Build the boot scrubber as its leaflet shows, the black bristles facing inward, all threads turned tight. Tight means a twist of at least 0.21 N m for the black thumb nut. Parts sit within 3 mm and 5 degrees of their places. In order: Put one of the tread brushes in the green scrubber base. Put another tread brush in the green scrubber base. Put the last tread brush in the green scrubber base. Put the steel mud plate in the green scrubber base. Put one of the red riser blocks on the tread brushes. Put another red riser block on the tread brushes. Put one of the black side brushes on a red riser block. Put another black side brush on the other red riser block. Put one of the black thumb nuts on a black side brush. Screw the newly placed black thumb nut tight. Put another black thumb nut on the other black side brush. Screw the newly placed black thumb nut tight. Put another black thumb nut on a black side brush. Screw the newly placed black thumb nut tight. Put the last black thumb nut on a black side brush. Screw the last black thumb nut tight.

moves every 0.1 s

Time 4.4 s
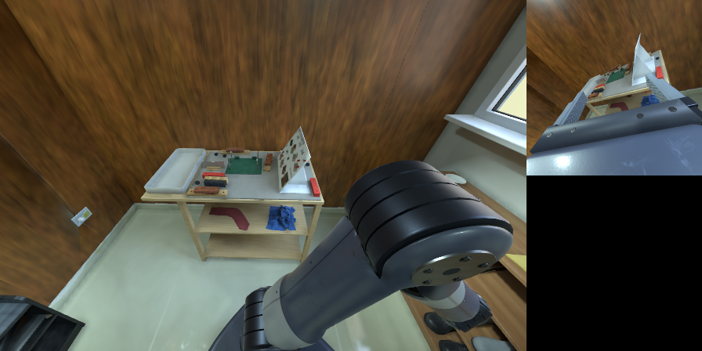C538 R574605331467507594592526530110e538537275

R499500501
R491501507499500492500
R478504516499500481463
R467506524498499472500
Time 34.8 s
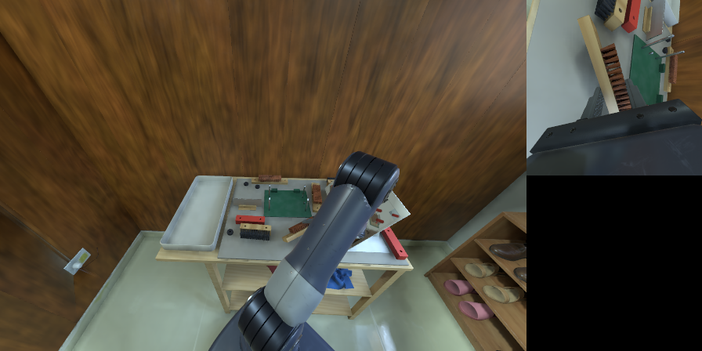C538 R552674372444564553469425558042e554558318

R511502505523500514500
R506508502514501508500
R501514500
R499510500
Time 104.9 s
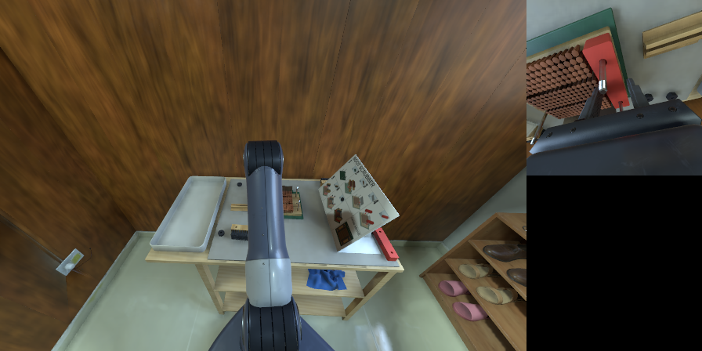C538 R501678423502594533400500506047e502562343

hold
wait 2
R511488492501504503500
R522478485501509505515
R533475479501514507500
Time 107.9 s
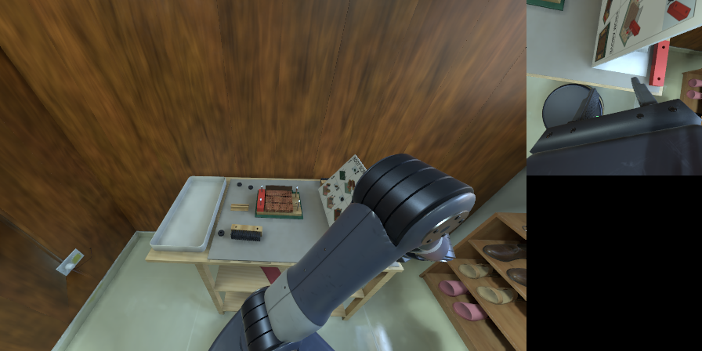C538 R608654334498588548594485531062e549543288

R552506504499521510500
R550509513498518507500
R546512521498514505500
R540517527498510503500
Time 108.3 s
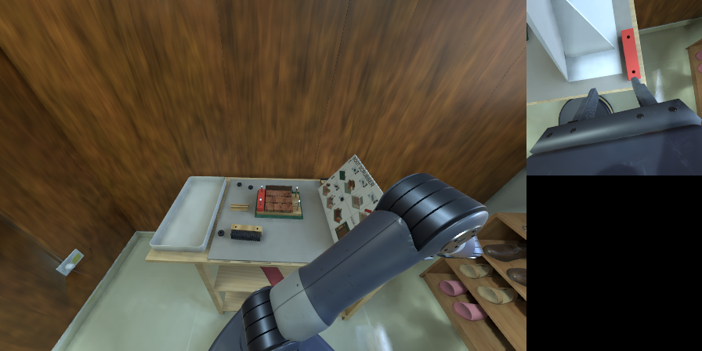C538 R630658338500589546600498504062e564555292

R534524530498507501500
R525530532498505500500
R517534530
R508529523500501499500
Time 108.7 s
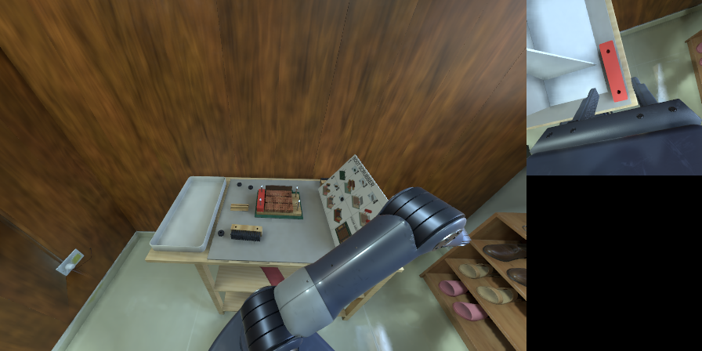C538 R641669349501590544600500496062e575569301

R502522515
R499511507
R499503502
hold
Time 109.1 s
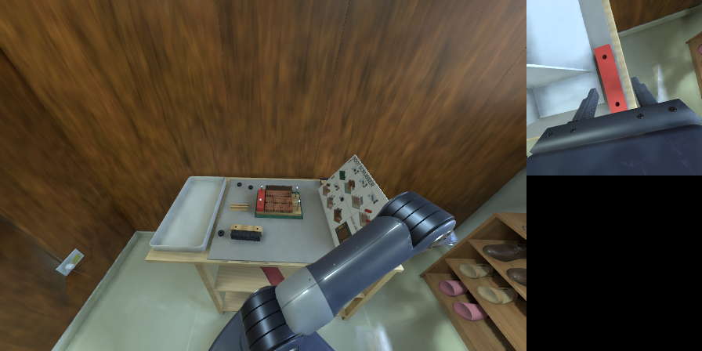C538 R643677355502590544600500496062e577574304

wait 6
R498499501
hold
R498499500
hold
hold
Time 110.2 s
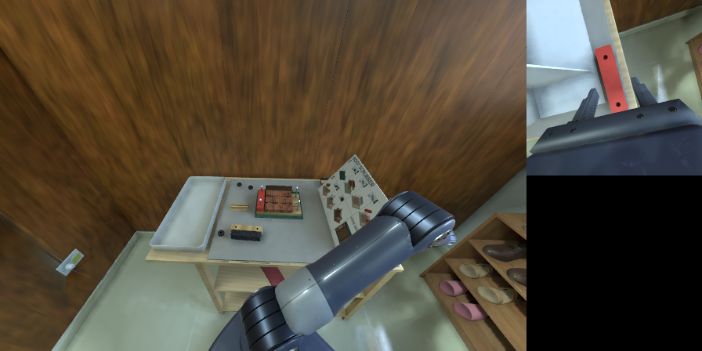C538 R643677355502590544600500496062e577574304

R496510504499500501500
R494520508
R495522509500500501500
R498516508
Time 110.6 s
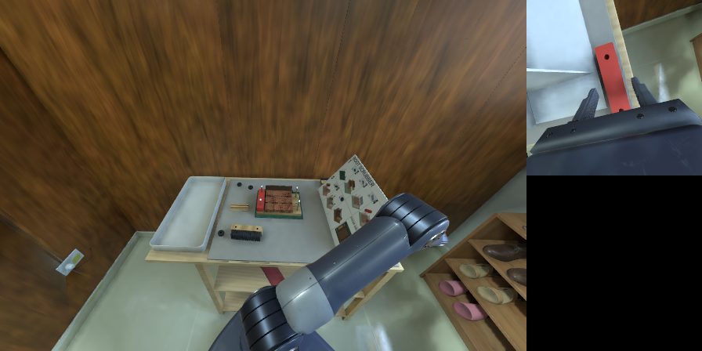C538 R641684357501590543600501496062e579578306

R499508504
hold
hold
R499499500500500500460
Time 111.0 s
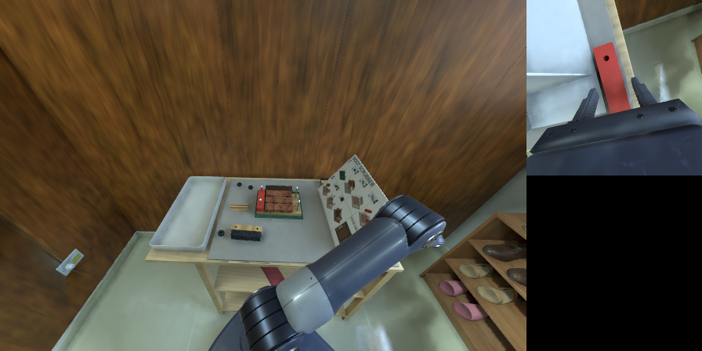C538 R641686358501590543600501496062e579580307

R499499500500500500460
R499500500500500500460
R499499500500500500460
R499499500500500500460
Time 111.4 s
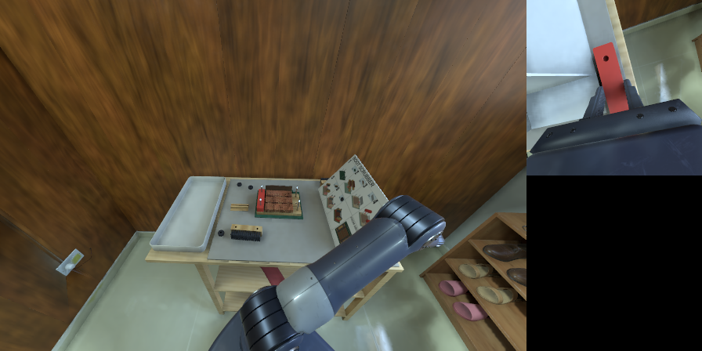C538 R641687358500590543600502496036e579580307

hold
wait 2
R495488488499507502500
R491477474499516505500
R485477462499523507500
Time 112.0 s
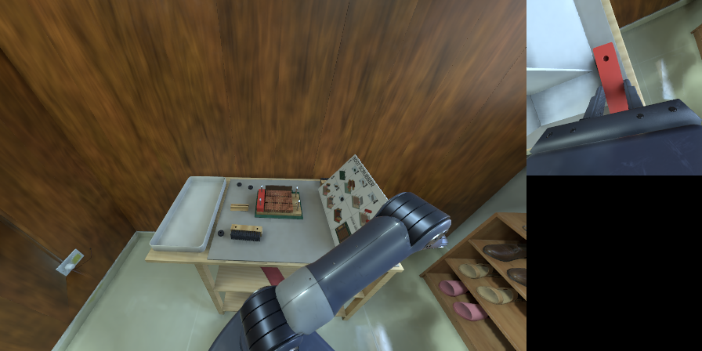C538 R640682353502590542599505484035e577574304

R479484454498526509500
R473487453499523507500
R468486455499517505500
R463485461499509502500
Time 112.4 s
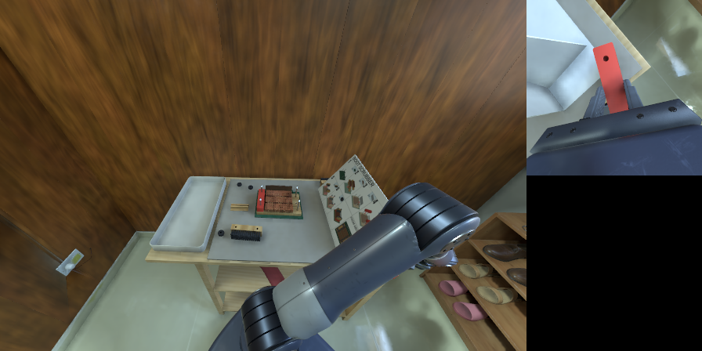C538 R629676334507591540587514453035e568559294

R458484467499501499500
R453483474499493496500
R449482481500487495500
R448482489500482493500
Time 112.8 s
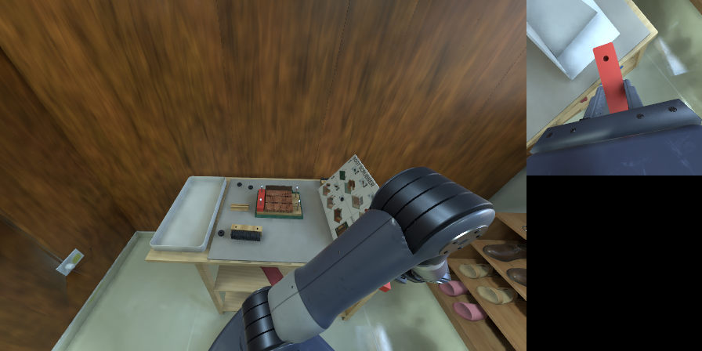C538 R609668322509591540591510459035e554546287

R447482497500478492500
R448483509501476491500
R450485521502475491500
R459489535503479493500
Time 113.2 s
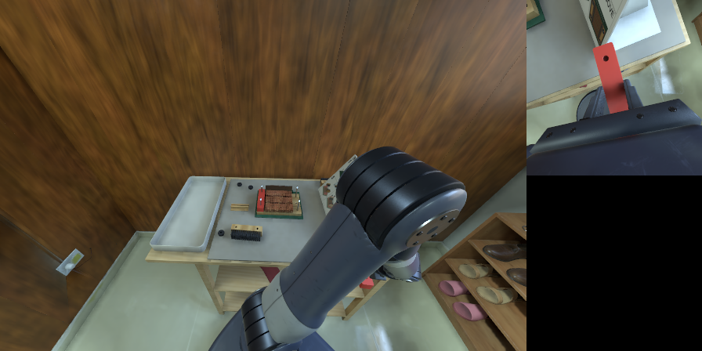C538 R588661325507590544600497491035e538537285

R467492545504484495500
R474495552504489497500
R479496555504493499500
R482496556503496500500
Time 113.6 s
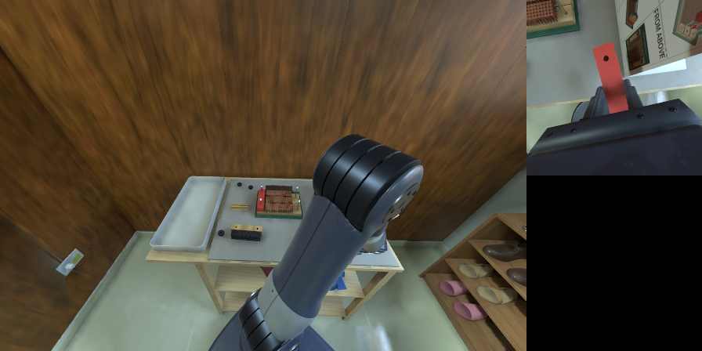C538 R576659346503587548599491508035e533537292

R483496556502498501500
R483496555501500502500
R483496555501502502500
R482495555500503502500
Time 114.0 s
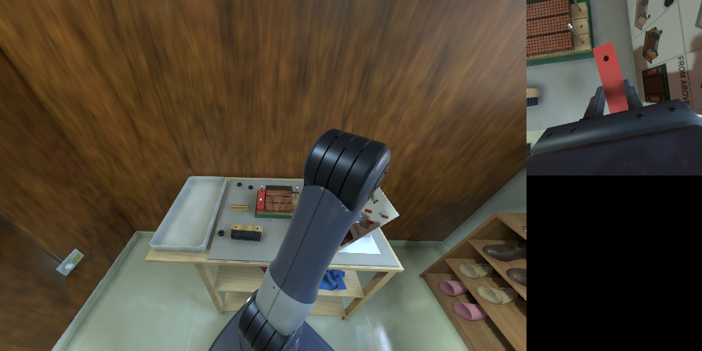C538 R570658367502587549599493509035e531539302

R481495555499503502500
R480495554499503502500
R480494552499504502500
R479494553499504502500
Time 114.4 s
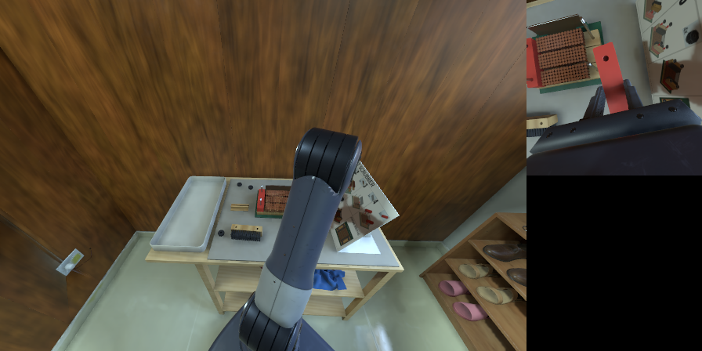C538 R562656390502588547600496504035e529543313

R479495552499504502500
R479496551498505503500
R480498547498505502500
R485504534499504501500
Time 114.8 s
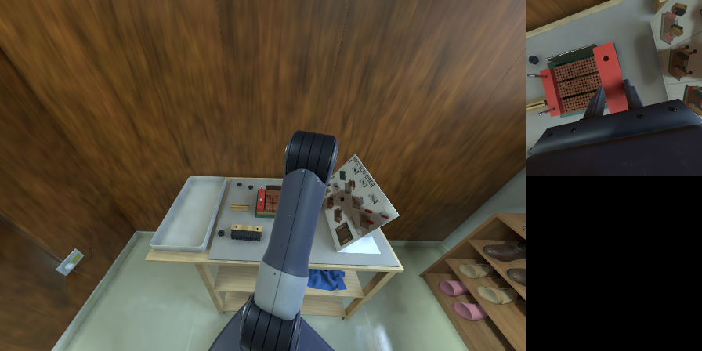C538 R552655415502590543600499496035e526550326

R491508520500502501500
R496506508
R499501502
hold
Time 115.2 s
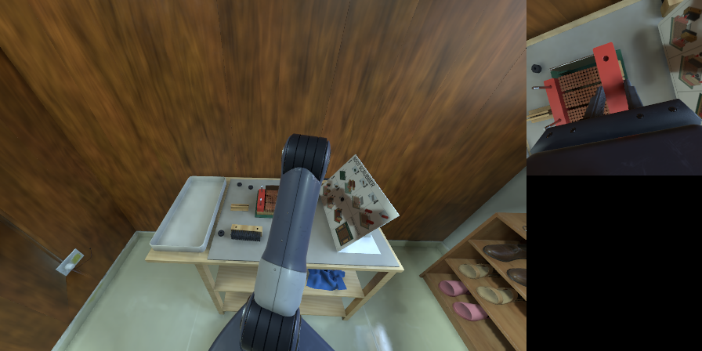C538 R550658420502590543600500494035e525553330

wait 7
R500499499
hold
R501499499
hold
R500499499
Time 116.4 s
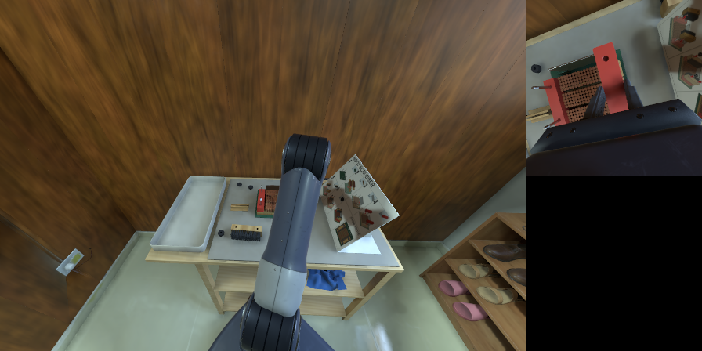C538 R551658420502590543600500495035e526553330

hold
R499500499
R500503499
R501506498499501500500
R501507498
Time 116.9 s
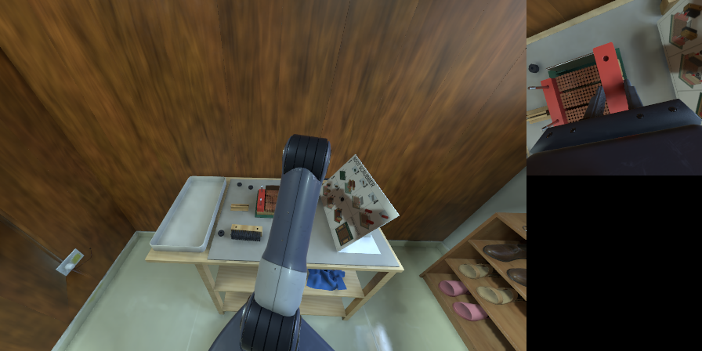C538 R551660420503590542600500494035e526554331

R500506499
R499507499
R499506500
hold
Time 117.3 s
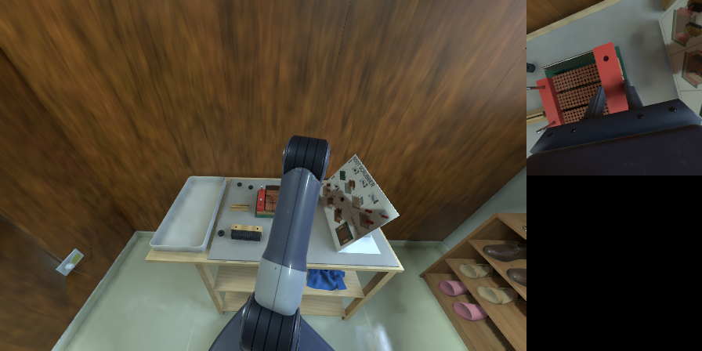C538 R551662420503591542600500494035e526555332

hold
hold
R500513500
R500527500
R500532500
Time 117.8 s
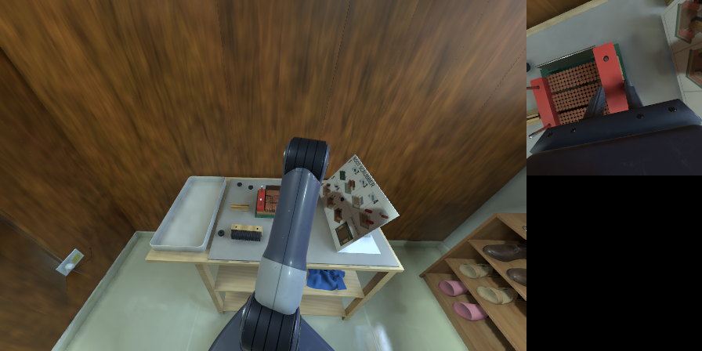C538 R551668420503591542600500494035e527558335

R500528500
R500519500
R500512500
R500504500
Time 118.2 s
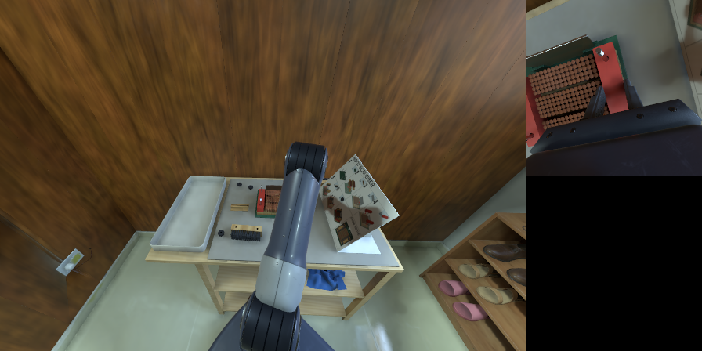C538 R551678420503591542600500494035e529562339

hold
R499499500
hold
R499499500500500500512
hold
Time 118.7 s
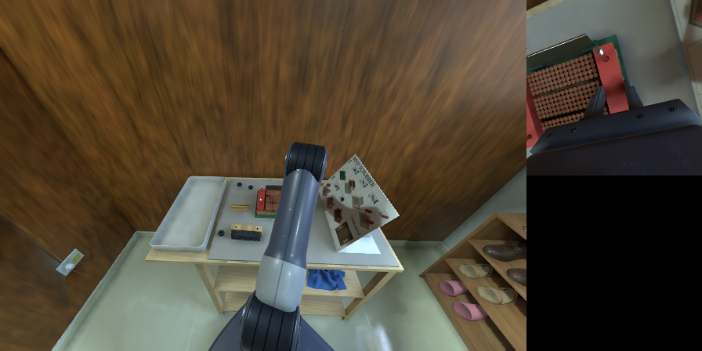C538 R551678420503591542600500494041e529563339

hold
hold
hold
hold
R500482499500499500500
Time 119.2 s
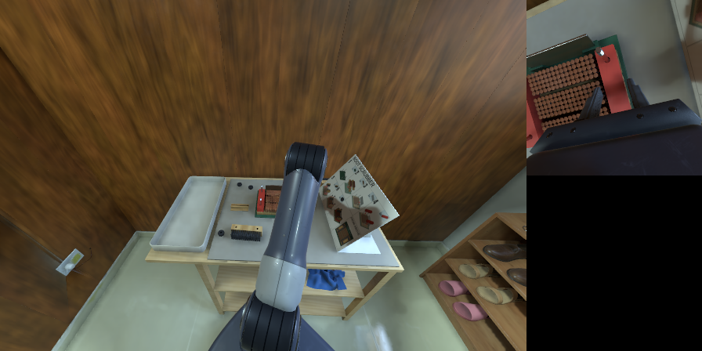C538 R550678419503591542600500494047e529563339

R497466497501496499500
R484467488503486496500
R470481478504475494537
R461488472504472493500
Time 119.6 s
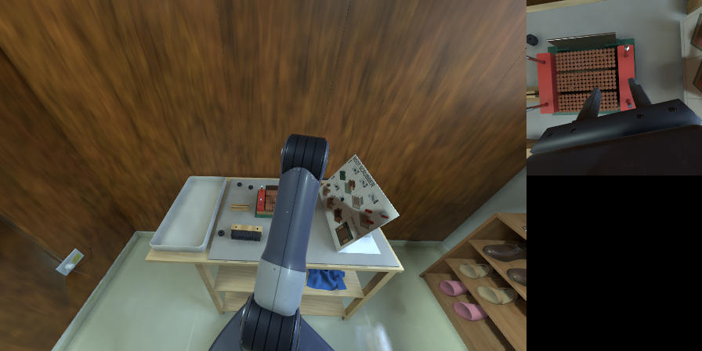C538 R542666414497589546598493519056e525553331

R458493469502473494500
R456496467501473494500
R456498467500474495500
R457500467499475497500
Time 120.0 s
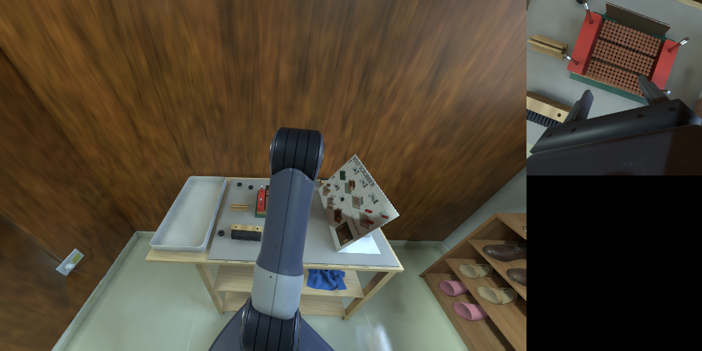C538 R523664400486589544582485555084e518546323

R457502467498474498500
R457503466497473498500
R456504465496473499500
R456506465494472501500
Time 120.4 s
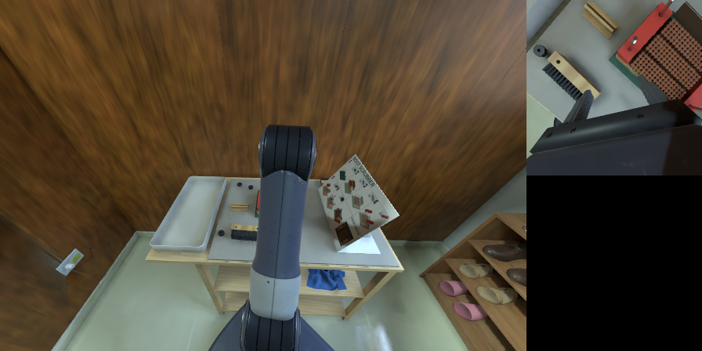C538 R504665386473591532554487583084e513542318

R458508466494471503500
R461512469493471506500
R467516472493472507500
R480517483495480505500
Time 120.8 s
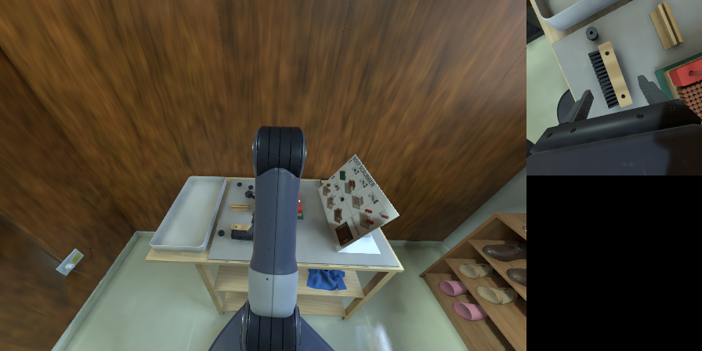C538 R488671373457590509516498599084e510545322

R492516493497490503500
R498510498499496502500
hold
hold
hold
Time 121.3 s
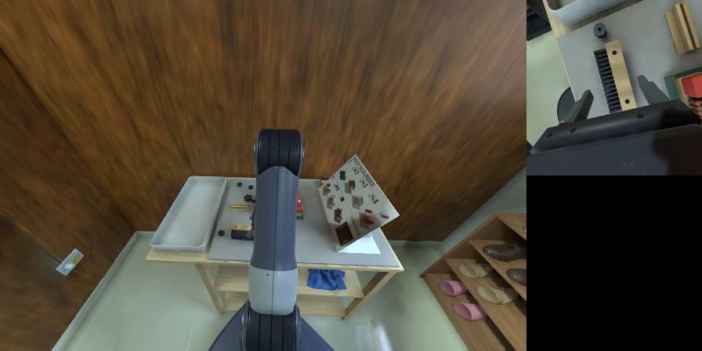C538 R487675372455589505510500600084e510548327

hold
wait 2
R496508501499500500500
R492517502
R491518501
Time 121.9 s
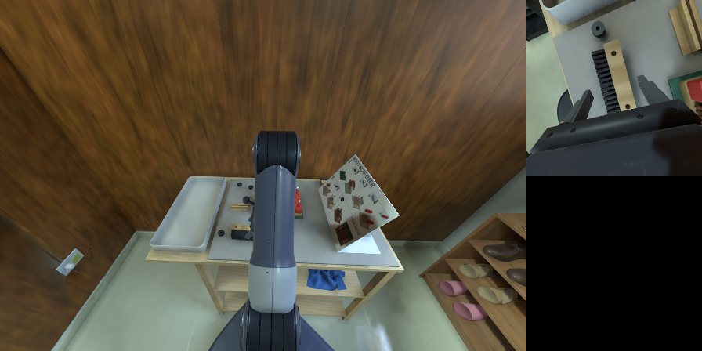C538 R486678373455589504510501600084e509550330

R493515500
R494513501
R494511500
R496506500
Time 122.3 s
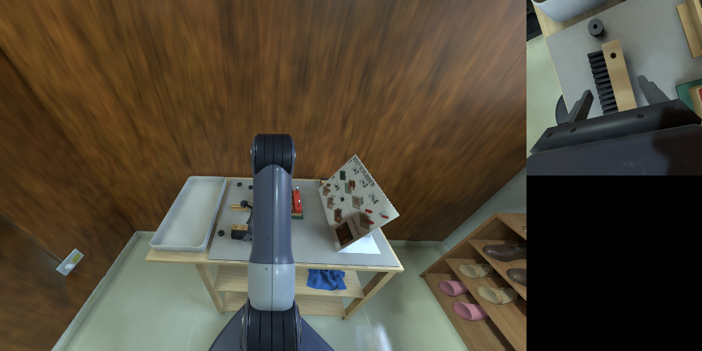C538 R483684373455589504510501600084e508554335

hold
hold
R500500499500500500460
R500500499500500500460
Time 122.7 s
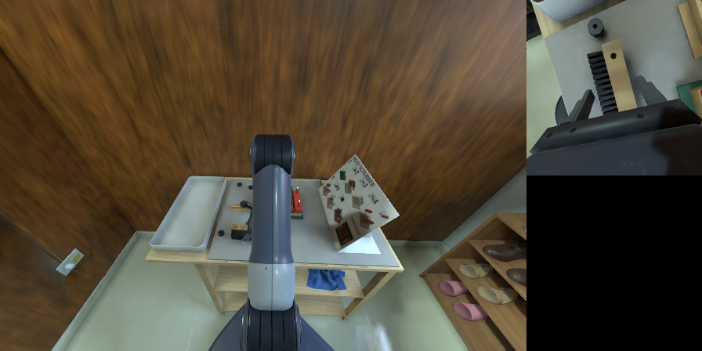C538 R482685373455589504510501600080e507555336

R500499499500500500460
R500499500500500500460
R500500500500500500460
R500500500500500500490
R501500500500500500490
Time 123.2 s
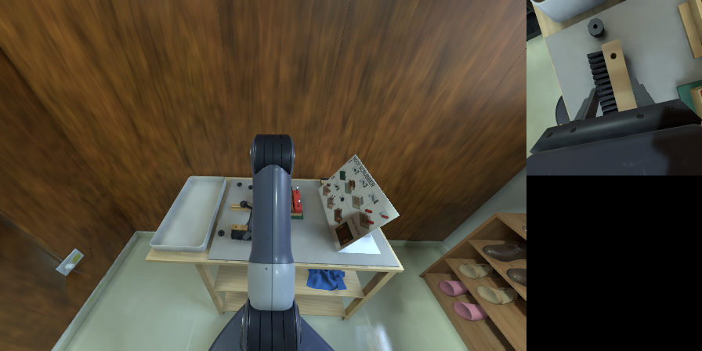C538 R482685373455589504510501600057e507555336

R501500500500500500490
hold
hold
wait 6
R501482501500503500500
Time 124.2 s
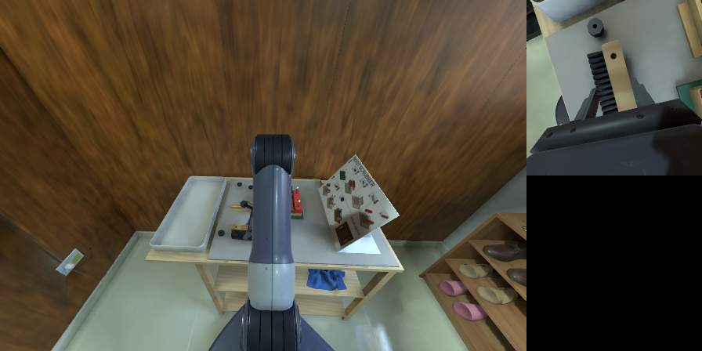C538 R482685373455589504510501600057e507555336

R504463504500508500500
R513453509500513500500
R521455516500518500500
R529460523500522500500
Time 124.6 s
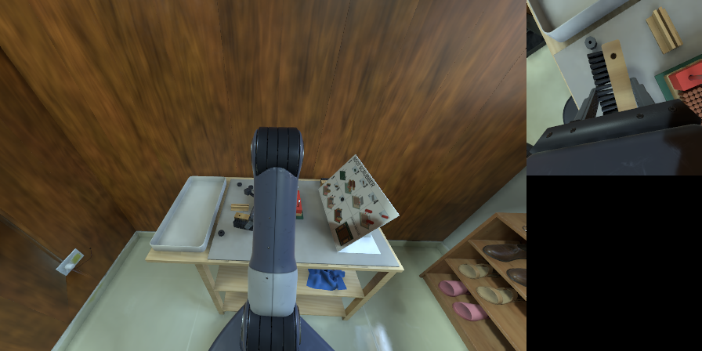C538 R488667378457589512529501596057e509544322

R535467527500524500500
R540473531500526500500
R541479532500526500500
R544483533501526500500
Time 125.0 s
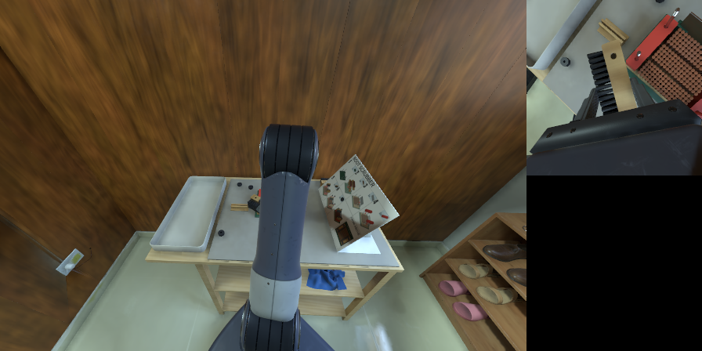C538 R502656389463589525558501581057e514541316

R544486533501526500500
R545489534500526500500
R546492534500527499500
R546495533501528499500
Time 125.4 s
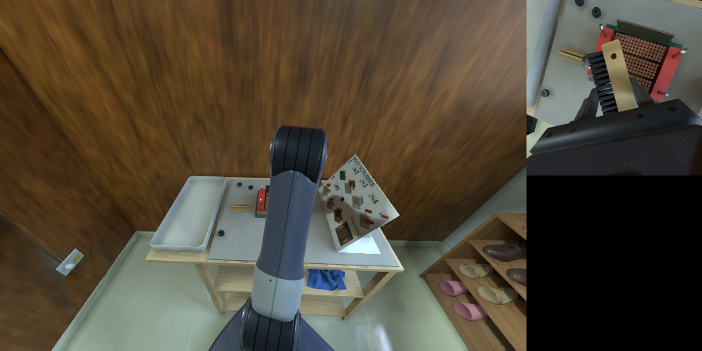C538 R522651403475589537585501552057e519544319

R545497532501528499500
R544502531500529500500
R542507529500530500500
R527511519500522499500
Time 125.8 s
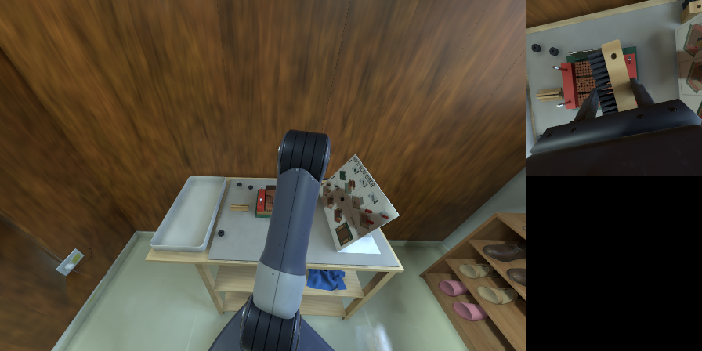C538 R544652418496590544600501506057e523549326

R512513509501513499500
R503509502501506499500
R500503499500502500500
hold
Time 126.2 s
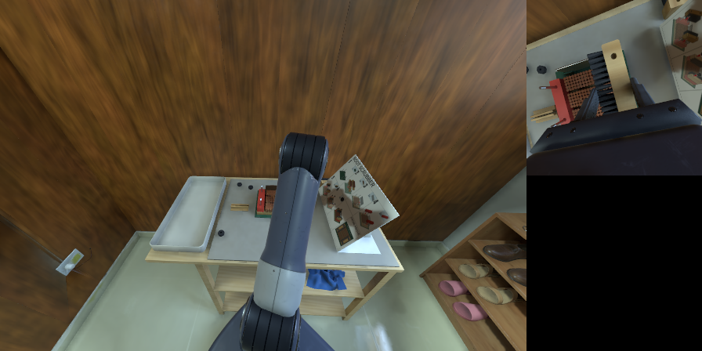C538 R547656420503589545600500493057e524552329

hold
hold
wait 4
R500502500
R500506500499499499500
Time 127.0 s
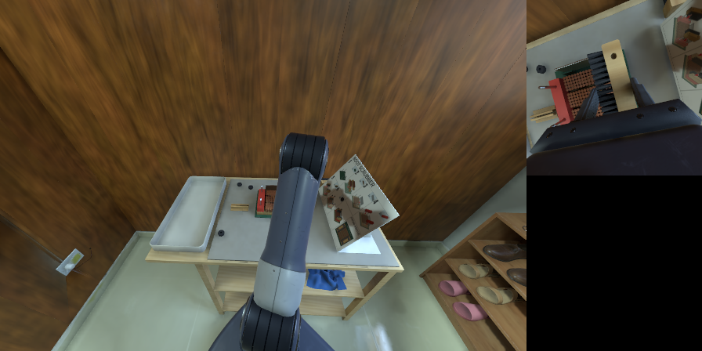C538 R547657421503590544600500494057e524552330

R500507500
R500505499
R500504499
R500504499
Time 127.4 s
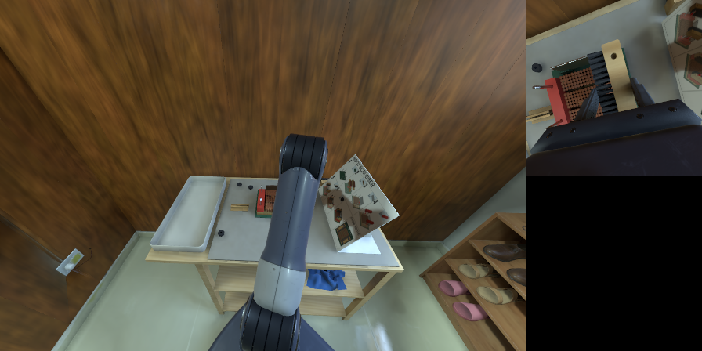C538 R547660421503590543600499494057e524553331

R500504499
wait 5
R500498499
hold
hold
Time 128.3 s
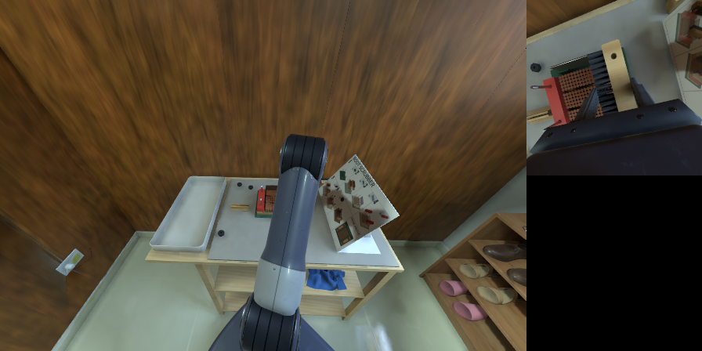C538 R547660420503590544600500494057e524554331

hold
R500510499
R500520499
R501522500
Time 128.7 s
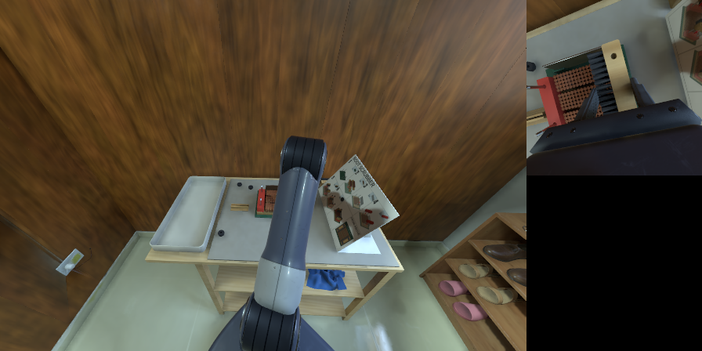C538 R547665420503590543600500494057e525556334

R501516500
R501512499
R501508500
R501504500
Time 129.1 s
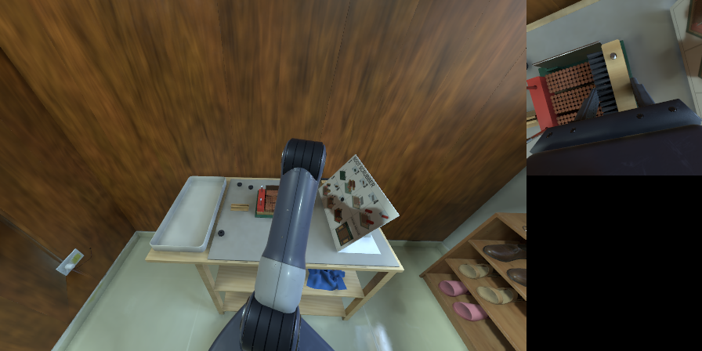C538 R548671420503590543600500494057e526559336

hold
hold
R500499499500500500500
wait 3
R500499500500500500512
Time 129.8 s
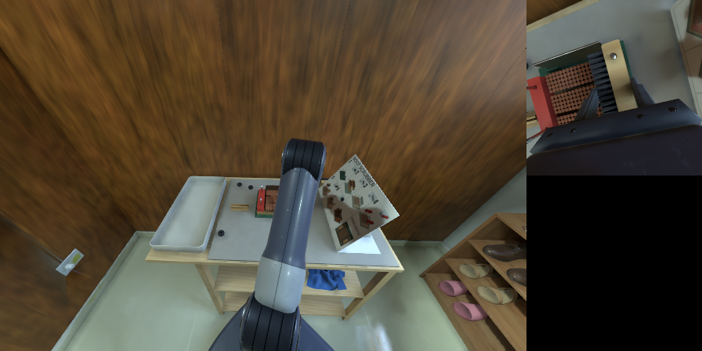C538 R547671420502590544600500494057e526559336

hold
hold
hold
hold
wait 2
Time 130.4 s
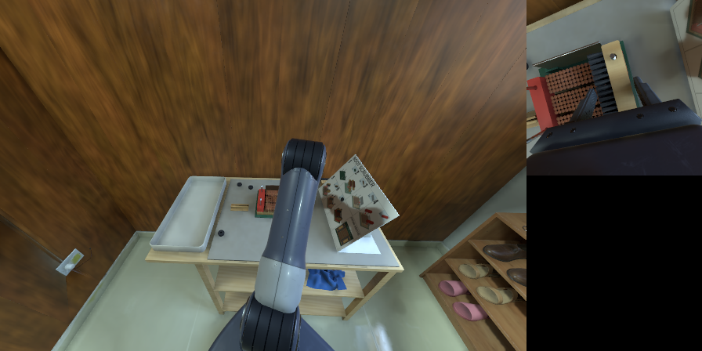C538 R548671421502590544600500494069e526559336

R500481499500499499500
R499462499500497498515
R495451499501492496500
R491449500500487495500
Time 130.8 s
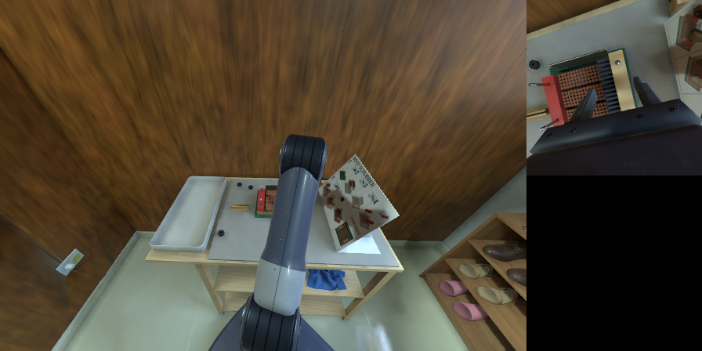C538 R547658421503590544600497500069e524553330

R485448501499482493500
R481450502499479492500
R476453502499477491500
R473453503499475490500
